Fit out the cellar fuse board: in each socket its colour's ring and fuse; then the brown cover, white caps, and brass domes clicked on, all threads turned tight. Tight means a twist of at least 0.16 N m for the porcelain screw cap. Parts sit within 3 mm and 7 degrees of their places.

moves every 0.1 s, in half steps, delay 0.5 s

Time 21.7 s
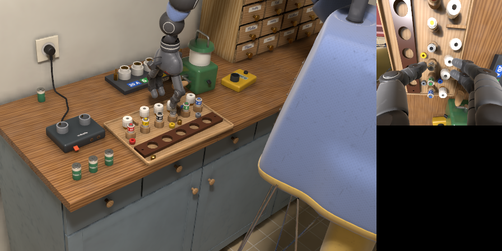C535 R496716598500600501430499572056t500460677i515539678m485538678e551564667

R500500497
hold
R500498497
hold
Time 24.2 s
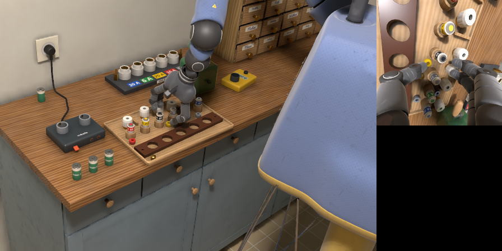C535 R497727593470592524428461558056t500460677i515539678m485538678e534562639

R492476506480500475500e545506590
R491480508472500466500e548518603
R489476506471502464500
R493472504473506470500
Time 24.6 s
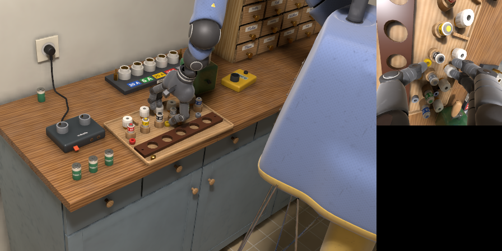C535 R496726594470592524428462558056t500460677i515539678m485538678e534563640

R496476498483522483500
R499486496494542492500
R502494493499566498500
R503498495500586500500e498522520
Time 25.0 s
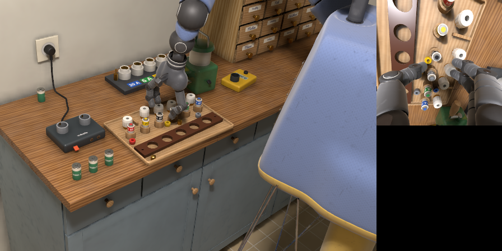C535 R495722595489599509423485563056t500460677i515539678m485538678e543563655

R505498496500598500500
R505498493500600500500
R505500493500600500500e494524518
R506500492500598500500e495520512
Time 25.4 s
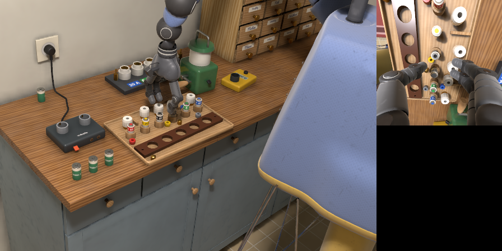C535 R494718595500600500438500578056t500460677i515539678m485538678e547567666

R506498492502596499500
R509498492502596499500
R508498491500596500500e497524515
R508498491500596500500e497522515
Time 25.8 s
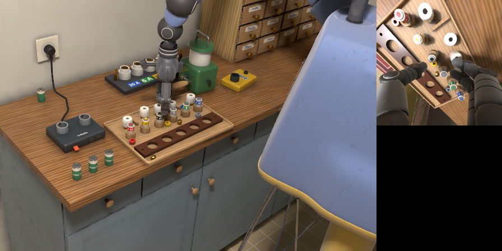C535 R495719594500600499503501600056t500460677i515539678m485538678e547571670

R508498491500596500500e495522512
R508498491500596500500e495522512
R506498492500598500500e496522511
R506498492500598500500e496524511
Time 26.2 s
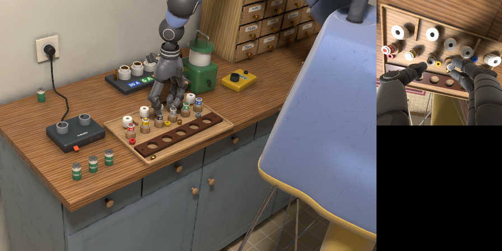C535 R496718593500600500567500574056t500460677i515539678m485538678e546576673

R506498492502596499500e495524512
R505500493500596500500e495524512
R503498495500594500500e496522511
R503498495500588500500
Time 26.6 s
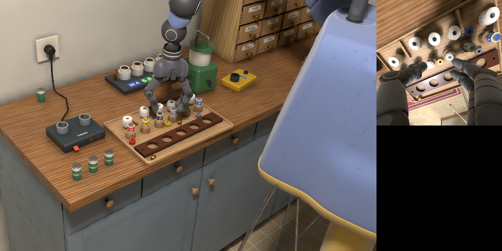C535 R498718592500600500599500514056t500460677i515539678m485538678e545579675

R503504495500572500500
R502514496500550500500
R500520497500528500500
R500524497e490516498
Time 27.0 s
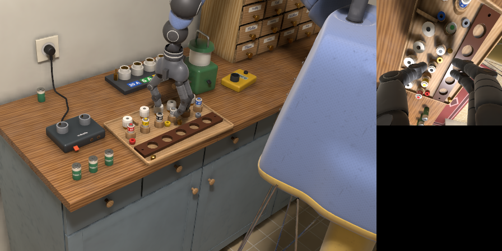C535 R499718591500600500580500440056t500460677i515539678m485538678e544584678

R500520497
R500510497500500500500
R502504499
hold
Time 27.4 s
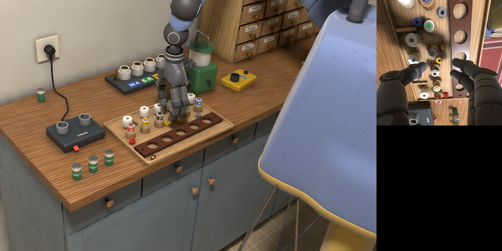C535 R499721591500600500551500414056t500460677i515539678m485538678e542589680

hold
hold
hold
hold
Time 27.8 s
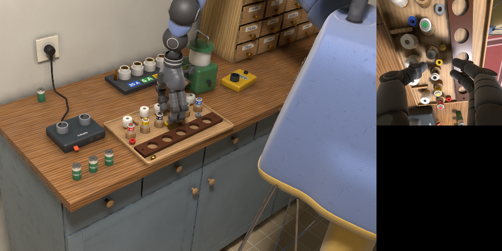C535 R499724591500600500549500413056t500460677i515539678m485538678e541590679

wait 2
R500500497500496500500t500507500i500492500m500492500
R500504497500492500500t500512500i500488500m500488500
R499508498500488500500t500512500i500488500m500487500
R500510500502486499500t500512500i500488500m500488500
R502514499502486499500t500503499i500498499m500497499
R500516497501488502500t500502500i500497500m500497500
R500516497501490502500t500502500m500498500
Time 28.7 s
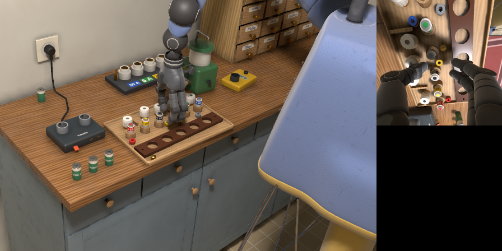C535 R499725591500600500551500414049t500464677i515535678m485534678e541591679

R500516497500494500500t500503500i500497500m500497500
R500514497t500500501i500499500m500499500
R500512497t500502499i500498499m500498499
R500508497t500501500i500498500m500499500
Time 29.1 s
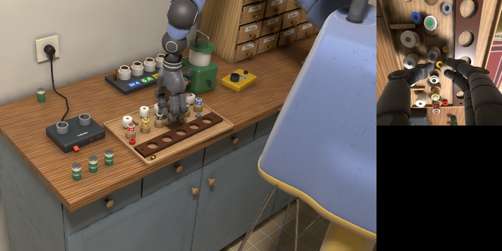C535 R499728591500600500559500419026t500475676i515524678m485523678e540592679

R500506497t500503499m500498499
Ri500499500m500499500
Rm500499500
Rt500499501m500501501
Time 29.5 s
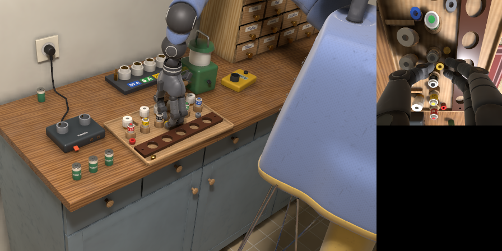C535 R499731591500600500562500422023t500477677i515522678m485521678e538595679

hold
Rt500502500i500497500m500497500
R500500500t500504500i500496500m500495500
R498500501t500505500m500495500
R498500501t500504500i500496500m500495500
R498500501t500505500i500496500m500494499
R498502501t500499500i500496500m500498499
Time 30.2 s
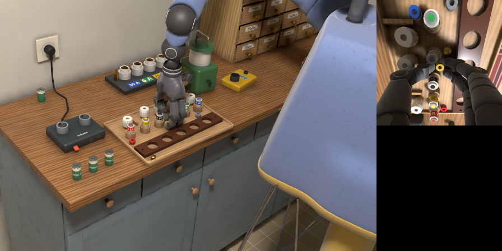C535 R499732591500600500562500422019t500479676i515520678m485520678e538596679

Ri500499500
Rt500502499m500496499
hold
hold
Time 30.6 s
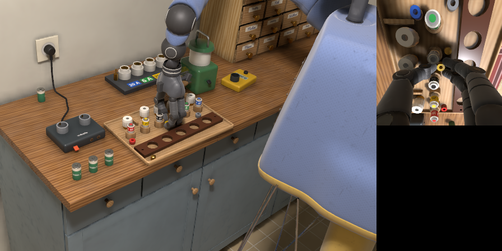C535 R499732591500600500562500422011t500483676i515516678m485518679e538596679

R499498498
R499486498
R500468497i500499499
R502440496m500498499e523456499
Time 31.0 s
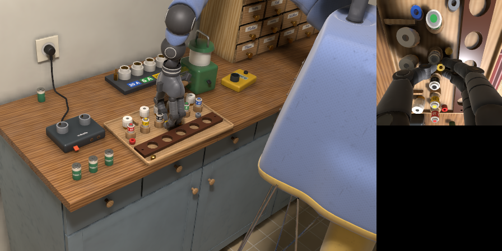C535 R499732592500600500562500422010t500484676i515515678m485517678e539596679

R502420499t500501500m500498499e533444502
R501424507e536452509
R499450514t500499501i500501501m500500501e529472513
Rt500503501i500497501m500496501
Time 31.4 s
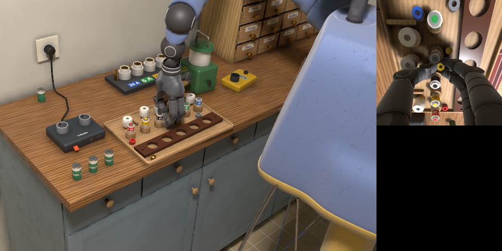C535 R498731592500600500562500422008t500485676i515515678m485515678e539596679

R497496500
Rt500505500i500495500m500494500
Rt500504500i500495500
Rt500502499i500499499m500498499
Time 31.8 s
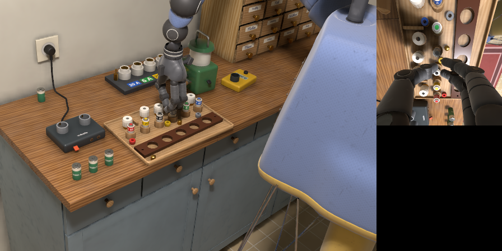C535 R498717593500600500562500422005t500486676i515514677m485513677e545586680

R503500495
R506508485t500496500i500504500m500504500
R506520479t500490501i500509501m500510501
R504532483t500488501i500510501m500512501
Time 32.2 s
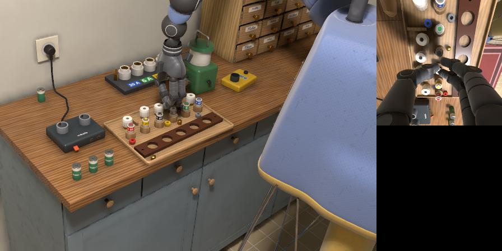C535 R498716594500600500562500422000t500490677i515510678m485509678e546584680

R502536493t500491500m500509500
R502532499i500504500
R502524499
R500514497m500501500
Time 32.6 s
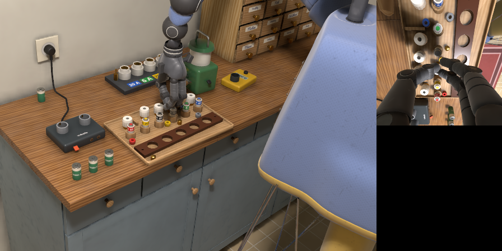C535 R499717592500600500562500421000t500489676i515511678m485509678e545584680

R500506497
hold
hold
hold
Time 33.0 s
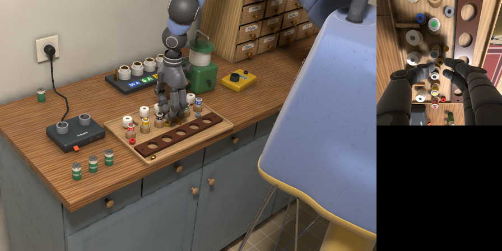C535 R499725591500600500562500422019t500478677i515520678m485520678e541591679

hold
hold
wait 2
R502504496500506500500
R501512494500510500500
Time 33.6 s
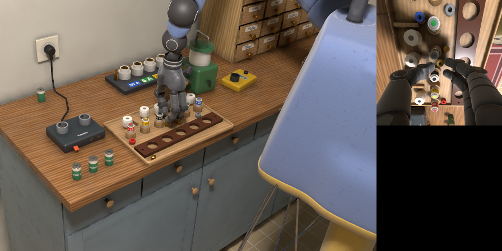C535 R499726591500600500562500422020t500478677i515520678m485520678e541591679

R501520494500508500500e492514499
R500524497500506500500
R500522497
R500518497
R500510497
hold
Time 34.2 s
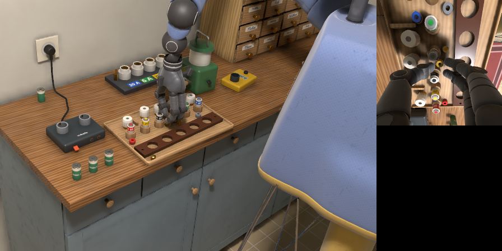C535 R499728591500600500559500419020t500478677i515520678m485520678e540593679

hold
hold
hold
Rt500505500i500495500m500495500
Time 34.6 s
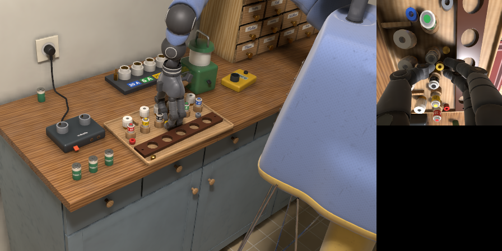C535 R499732591500600500557500418020t500478676i515520678m485520678e538596679

R502500499
Ri500495500m500495500
Rt500505500i500495500m500495500
Rt500505500i500495500m500495500
Rt500503500i500495500m500494500
Rt500503499i500499499m500498499
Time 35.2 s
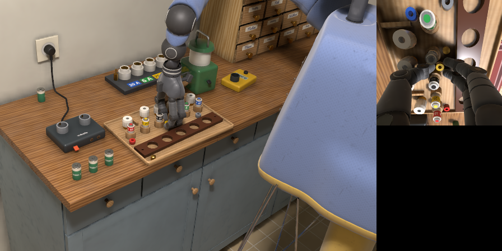C535 R499732591500600500557500418016t500479677i515518678m485518678e538596679

R502502496500500500500t500505498i500499499m500497498
Rm500498498
R503502497
hold
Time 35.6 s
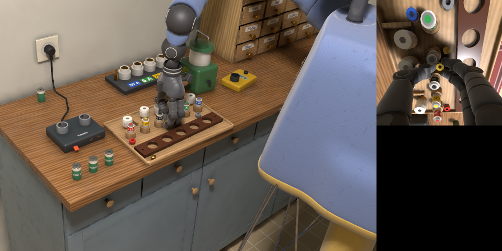C535 R499732591500600500557500418009t500481678i515513679m485513679e538596679

hold
hold
hold
hold
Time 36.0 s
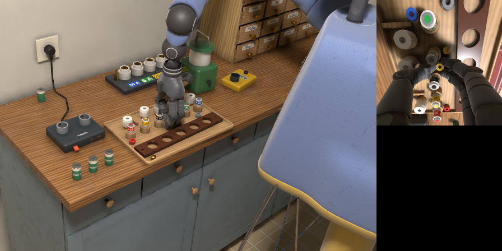C535 R499732591499600500557501418009t500482677i515513678m485513678e538596679

hold
R503486497
R503468497
R500440497
R502420499e533448502
R499424508e536448506
R495442522500498500500
R486468553
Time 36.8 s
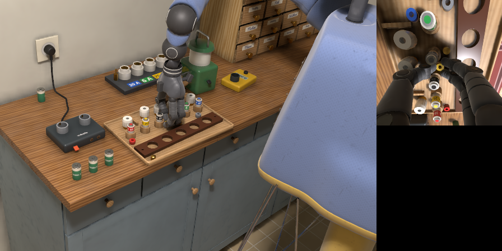C535 R499732591500600500557500418009t500482677i515513678m485514678e539595679

R479490582500496500500
R473498605500494500500
R471498617502492499500e559506553
R471496619502492499500e558502548
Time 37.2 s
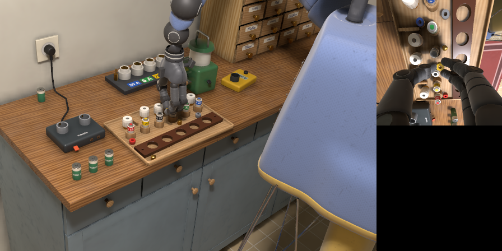C535 R499717593499600500557500418009t500483677i515513678m485514678e547584681

R471496619503490500500e554504544
R470496621501488502500e551506541
R468498622501488502500e546508534
R469496623501490502500e540508530
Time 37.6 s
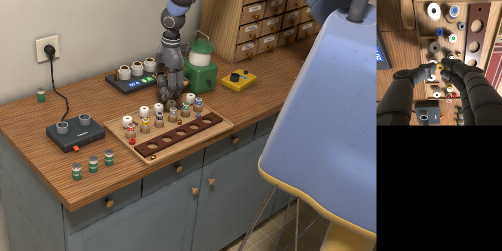C535 R494714611500600499560500420009t500483677i515513678m485514678e558585692

R471498622503490500500
R471496619503490500500
R470498615501492502500
R474498601501494502500e516508513
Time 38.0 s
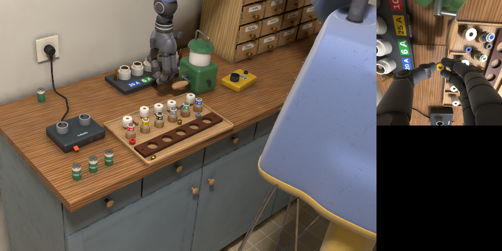C535 R489714634500600499565499424009t500483677i515513678m485514678e566585698

R479500585
R486502553504498502500
R493504524
R498504507t500503499i500497499
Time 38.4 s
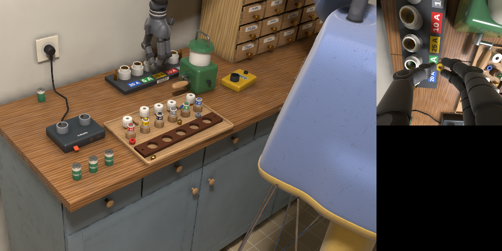C535 R482714660501600499571499430009t500483677i515513678m485514678e574587704

hold
hold
hold
hold
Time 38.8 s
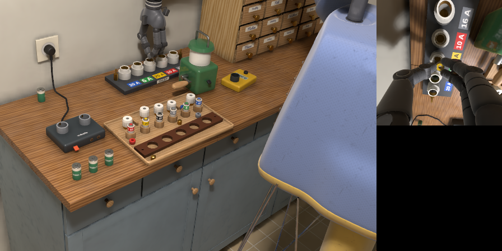C535 R477715679500600499573500432009t500483677i515513678m485514678e577588706

hold
hold
R501504494
R501510494
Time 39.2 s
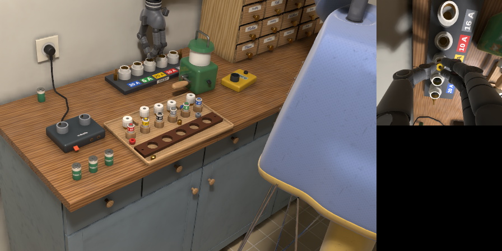C535 R477716680500600500573500432008t500483677i515513678m485514678e577588706

R501512494
R500508497
hold
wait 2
Rt500502500i500499500m500499500
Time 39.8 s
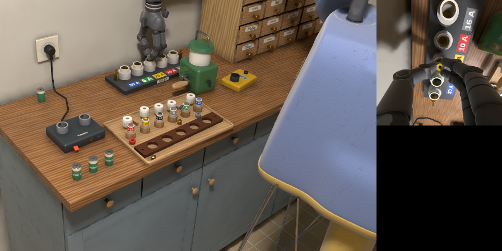C535 R477717679500600500573500432008t500483677i515513678m485514678e576589706

Rt500499500i500499500m500499500
Rt500499500i500502500m500502500
Rt500497500i500503500m500503500
Rt500496500i500505500m500504500
Rt500493500i500509500m500508500
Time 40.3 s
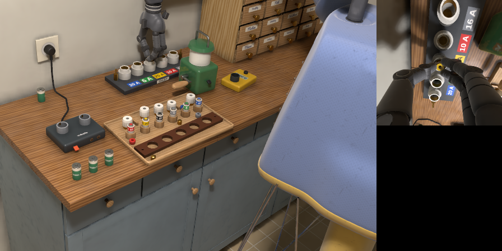C535 R477718679500600500573500432008t500483677i515513678m485514678e576590707

Ri500509500m500508500
Rt500497499
Rt500499499
hold
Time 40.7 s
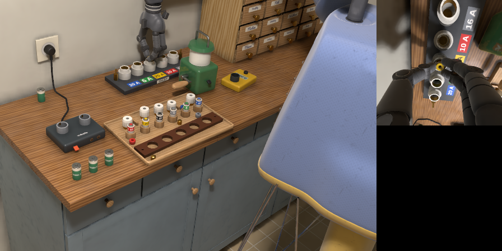C535 R477718679500600500573500432013t500480677i515515678m485516678e576590707

R501490494
R502480490
R509474477
R519476456
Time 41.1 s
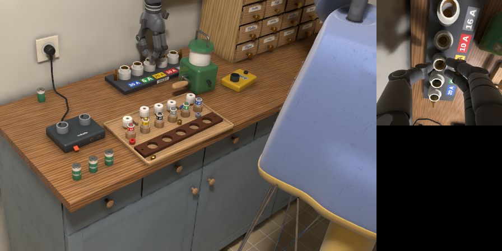C535 R477718679500600500573500432027t500474677i515524678m485523678e576590707

R530478429e502484493
R538476404e500480490
R544476389e495482488
R549484383499502498500e490490488
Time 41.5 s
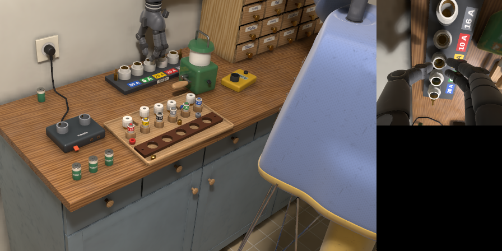C535 R478716677499600500573501432028t500474677i515525678m485524678e577588706

R550490381e487492487
R551490383499502498500e480490482
R553492382499502498500
R554500380499504498500
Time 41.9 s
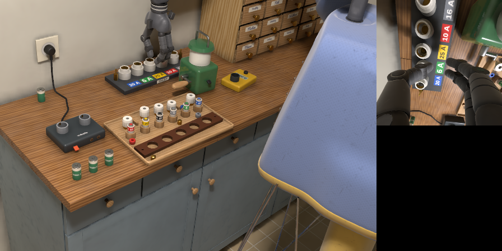C535 R485711660499600501573501432028t500474677i515525678m485524678e577584704

R558512388499506498500e465504479
R562522395499508498500e462508479
R561530411497510497500e463518486
R552532434497510497500e468522493
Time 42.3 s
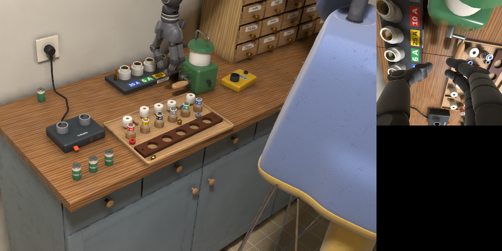C535 R494709639499600501572501431028t500474677i515525678m485524678e575581701

R537528457499510498500e477520498
R521520475e487518503
R510512487e495514507
Re504508507
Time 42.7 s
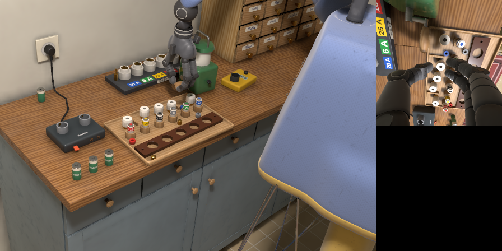C535 R507712616499600501569501427028t500474677i515525678m485524678e567580696

hold
hold
hold
hold
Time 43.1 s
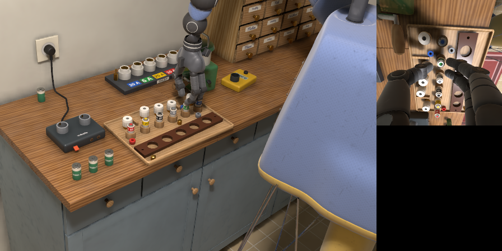C535 R514718609500600501565501424028t500474677i515525678m485525678e561584693

R500506497
R500512497
R500520497
R499522498
R500522497
R500516497
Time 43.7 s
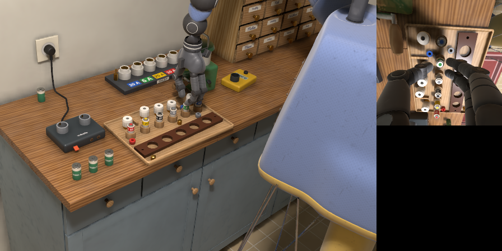C535 R514718609500600500565500424028t500474677i515525678m485525678e561584694

R502510499
hold
hold
hold
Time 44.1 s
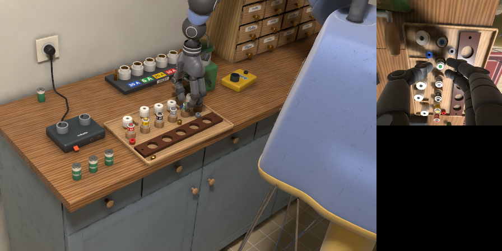C535 R513723609500600500565500424028t500474677i515525678m485525678e558588694

Rt500505500i500494500m500494500
hold
Rt500505500i500494500m500494500
Rt500505500i500494499m500494499
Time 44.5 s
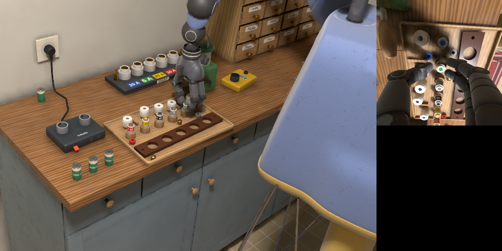C535 R514725609500600500565500424028t500474677i515525678m485525678e558589694

Rt500505500i500494500m500494500
Rt500505500i500494500m500498500
Rt500499500i500499500m500500499
Rt500503498i500498498m500496498
hold
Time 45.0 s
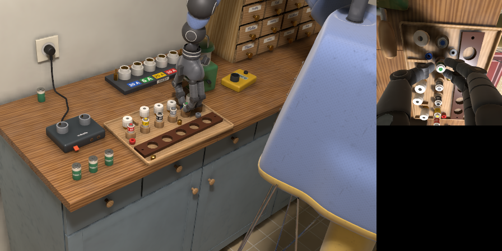C535 R514725609500600500565500424018t500479677i515519678m485519679e558589694

Ri500499499
R500490497
R500478497e513484503
R502456496e523470502
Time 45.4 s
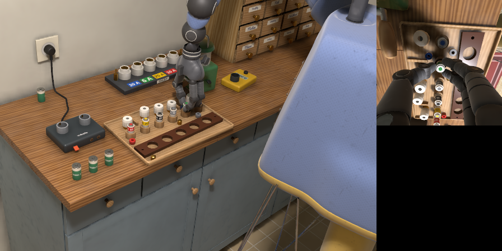C535 R514725609500600500565500424013t500481677i515515679m485517679e558589694

R502434496e534458503
R499428498e537458504
R493436504e534466503
R479454515t500504499i500498499e525480505
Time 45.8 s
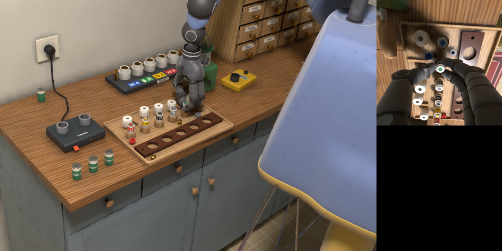C535 R514725609500600500565500424012t500482676i515515678m485516678e558589694

R460470530500498500500e520492509
R442480550e519500513
R430484566500496500500i500498500e517504514
R421486577500494500500e511506514
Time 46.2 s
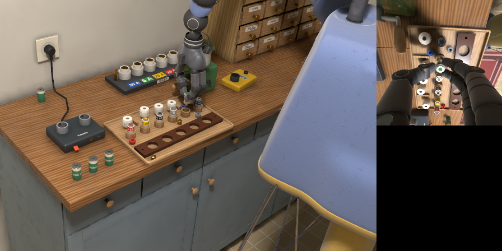C535 R514713609500600500565500424012t500482676i515515678m485516678e564581694

R421494583m500496499e505510512
R423500586501496502500i500497499e500514510
R426500589501494502500e499516508
R431500593e498514507
